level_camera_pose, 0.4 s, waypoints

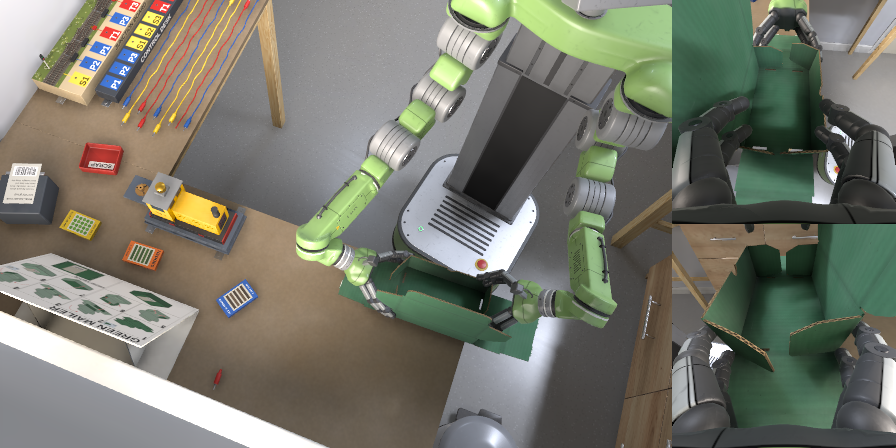R 181 1432 422, 85 44 -30, -33 0 -94, 126, tips 19 -80 143, 18 80 143, -18 72 147, -18 -72 147. L 363 1345 365, -73 64 23, 30 0 96, 78, tips 18 47 147, 18 -47 147, -18 -48 146, -18 48 147. Base. Camera 2281, 2 92 38, 100 -2 0
R545858356585544470467500406126t500500500i500500500m500500500r500500500 L591836341427564523530500596078t500500500i500500500m500500500r500500500 B500500500

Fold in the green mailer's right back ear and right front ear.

R544858356587536467465500406126t500503501i500498501m500502499r500497499 L612837333422559520539522589078
